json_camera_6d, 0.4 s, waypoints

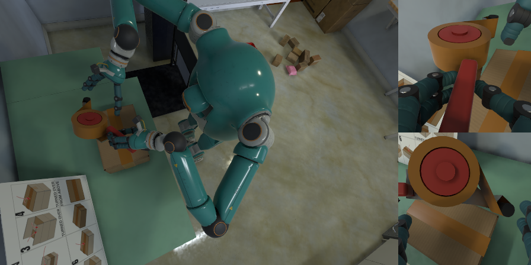R -347 -120 671, -53 74 41, -78 -62 11, 126, tips 0 -75 146, 12 74 147, -12 74 147. L -290 9 651, -93 -10 36, 36 -46 81, 16, tips 0 18 145, 12 -15 146, -12 -15 146. Base. Camera 931, 21 -33 -92
{"right": {"position": [-0.347, -0.120, 0.671], "rotation": [-0.335, 0.256, -0.907, -0.776, -0.621, 0.111], "gripper": 0.126, "thumb": [0.000, -0.075, 0.146], "index": [0.012, 0.074, 0.147], "middle": [-0.012, 0.074, 0.147]}, "left": {"position": [-0.290, 0.009, 0.651], "rotation": [-0.088, -0.880, -0.466, 0.365, -0.464, 0.807], "gripper": 0.016, "thumb": [0.000, 0.018, 0.145], "index": [0.012, -0.015, 0.146], "middle": [-0.012, -0.015, 0.146]}, "base": [0.000, 0.000, 0.000]}

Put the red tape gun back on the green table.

{"right": {"position": [-0.363, -0.131, 0.645], "rotation": [-0.467, 0.221, -0.856, -0.664, -0.726, 0.175], "gripper": 0.126, "thumb": [0.000, -0.075, 0.146], "index": [0.012, 0.074, 0.147], "middle": [-0.012, 0.074, 0.147]}, "left": {"position": [-0.311, -0.042, 0.675], "rotation": [-0.289, -0.662, -0.692, 0.300, -0.749, 0.591], "gripper": 0.000, "thumb": [0.000, -0.008, 0.134], "index": [0.012, 0.007, 0.135], "middle": [-0.012, 0.008, 0.134]}, "base": [0.001, -0.001, 0.000]}
